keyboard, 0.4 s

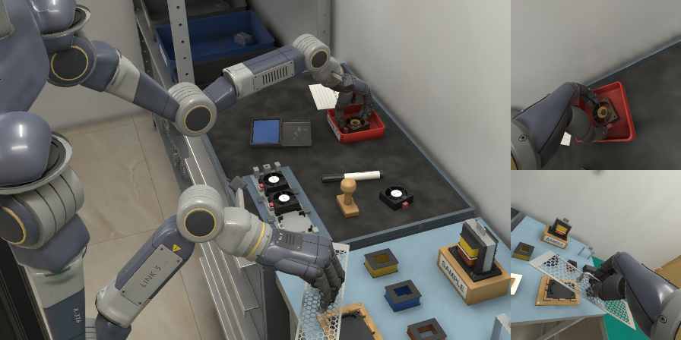R 65 776 719, 34 94 -4, 94 -34 -10, 0, tips 15 48 121, 21 53 126, 5 48 123, -13 48 121, -29 50 110. L 187 901 1382, -1 100 -1, -85 -1 -53, 50, tips 15 -14 124, 24 -79 125, 6 -79 126, -10 -43 56, -22 -42 51. Base. Camera 928, -3 60 80, 100 6 0

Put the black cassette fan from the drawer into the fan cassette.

L> r14 z5 index 0 -1 0 middle 0 -2 0 ring 0 2 5 little 0 1 3
